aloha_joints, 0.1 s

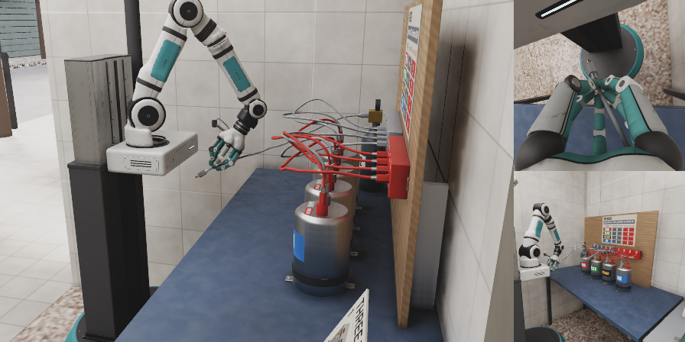R joints -32 18 131 4 66 3, 256 141 124, -53 -25 -81, 73 35 -59, 14, tips 0 -15 147, 14 -5 146, 9 12 147, -9 12 147, -14 -5 147. Torso joints 605. Base. Camera 792 -1510 635, -22 93 -29, 97 23 0
[-0.555, 0.311, 2.293, 0.071, 1.159, 0.059, 0.09, 0.000, -0.015, 0.147, 0.014, -0.005, 0.146, 0.009, 0.012, 0.147, -0.009, 0.012, 0.147, -0.014, -0.005, 0.147, 0.605, 0.000, 0.000, 0.000]

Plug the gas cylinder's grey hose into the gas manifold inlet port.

[-0.555, 0.302, 2.306, 0.072, 1.155, 0.059, 0.09, 0.000, -0.015, 0.146, 0.015, -0.005, 0.146, 0.009, 0.013, 0.147, -0.009, 0.013, 0.147, -0.014, -0.004, 0.147, 0.605, 0.000, 0.000, 0.000]
